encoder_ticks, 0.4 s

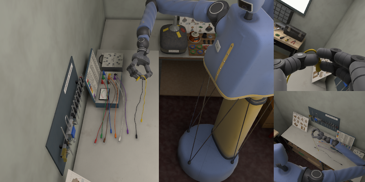R joints 57 57 -64 133 -12 -3 140, 653 27 1348, 33 94 -4, 85 -28 44, 0, tips 0 -13 159, 15 4 160, -15 12 161. Torso joints 865. Base. Camera 898 1048 2503, -14 -62 -77, -97 24 -2
2697,2700,1320,3559,1913,2018,3636,0,0,-13,159,15,4,160,-15,12,161,865,0,0,2048

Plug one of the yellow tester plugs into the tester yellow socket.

2677,2750,1330,3589,1927,2039,3637,0,0,-3,153,15,-4,155,-15,2,156,865,0,0,2048
